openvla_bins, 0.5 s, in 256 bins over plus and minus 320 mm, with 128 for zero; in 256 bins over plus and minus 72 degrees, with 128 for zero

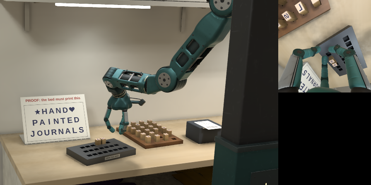R -86 152 1908, -7 97 24, -43 19 -88, 26, tips 0 -21 152, 18 11 152, -18 11 152. Base. Camera 649, 5 -97 -22

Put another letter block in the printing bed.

170 123 154 127 209 155 34 128 129 128 127 127 128 129 127 128 128 128 128
